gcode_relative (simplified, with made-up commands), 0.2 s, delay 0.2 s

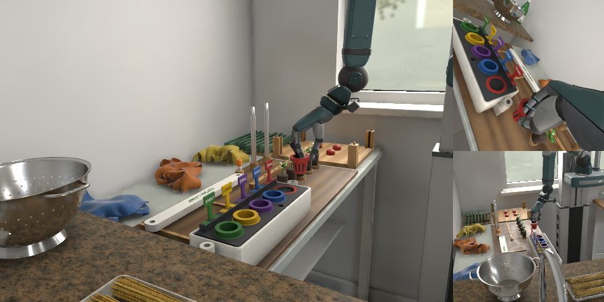R 262 -406 143, 0 0 -100, 42 -91 0, 6, tips 15 36 124, 21 57 126, 4 57 125. Base. Camera 1188 -27 427, -79 -56 -26, -57 82 -4

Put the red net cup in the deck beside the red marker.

G91 G1 X34.4 Y0.8 Z-2.1 A0.1 B-0.3 C3.2 S0.0
